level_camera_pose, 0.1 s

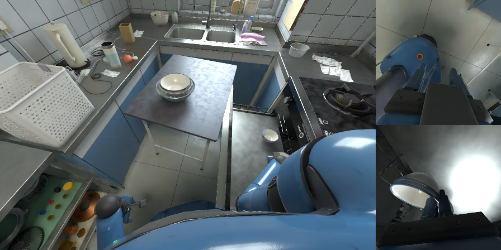R 569 854 360, 42 81 42, -91 37 19, 10. L -266 751 61, 0 100 2, 0 -2 100, 60. Base. Head -15 53. Camera 947, 0 80 60, 100 0 0
R642714340542581542409537519010 L433688265500600502500498600060 B500500500 E500500

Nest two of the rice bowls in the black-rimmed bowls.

R640702341542580542409538519000
